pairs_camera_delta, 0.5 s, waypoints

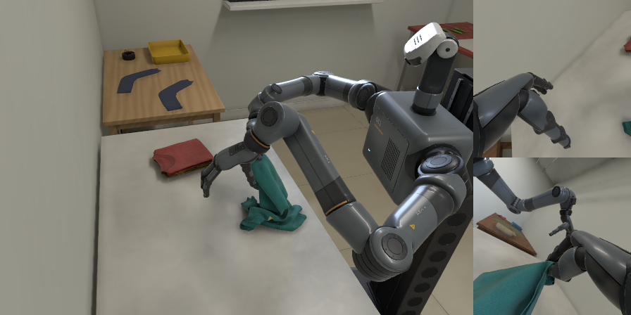R 67 -5 1162, -12 98 -15, -10 -16 -98, 0, tips 15 37 124, 24 51 125, 6 51 124, -13 48 121. L -18 67 937, -2 81 58, 100 -4 8, 96, tips 17 13 122, 29 -106 123, 6 -107 125, -18 -107 121. Base. Camera 1671, 2 -81 -58

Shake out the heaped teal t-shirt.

R: position x=-6 y=-59 z=-40 rotation rx=-2.1 ry=+2.0 rz=+2.0 thumb thumb_x=+4 thumb_y=+24 thumb_z=-9 index index_x=-1 index_y=-16 index_z=-7 middle middle_x=+0 middle_y=-5 middle_z=-2 ring ring_x=+0 ring_y=+0 ring_z=+0 | L: position x=+0 y=+0 z=+0 | base forward=+0 left=+0 turn_left=+0.0
